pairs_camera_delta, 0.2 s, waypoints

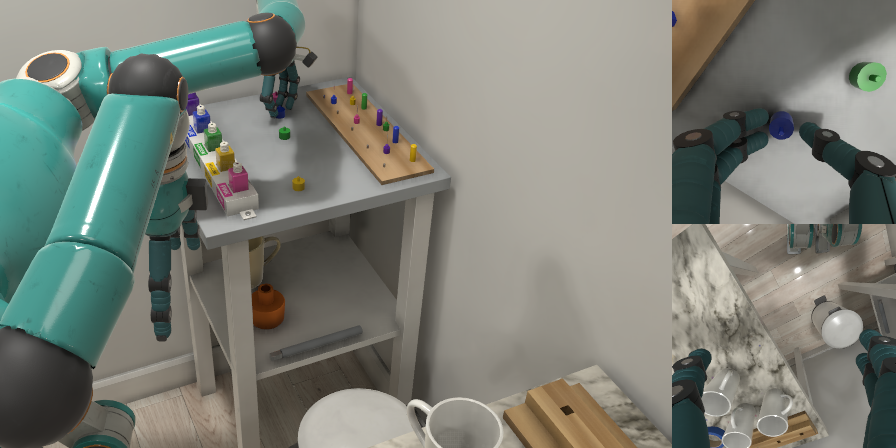R -182 62 915, -2 80 60, 0 -60 80, 126, tips 0 -75 146, 12 74 147, -12 74 147. L -117 -243 1678, -1 80 59, -43 53 -73, 27, tips 0 22 145, 12 -22 147, -12 -22 147. Base. Camera 847, 2 -80 -60

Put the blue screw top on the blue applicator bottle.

R: position x=+0 y=+1 z=+0 rotation rx=-0.1 ry=+0.0 rz=+0.1 | L: position x=+0 y=+6 z=+5 rotation rx=+0.0 ry=+0.0 rz=+0.1 grip=-1 thumb thumb_x=+0 thumb_y=+0 thumb_z=+0 middle middle_x=+0 middle_y=+0 middle_z=+0 | base forward=+0 left=+0 turn_left=+0.0
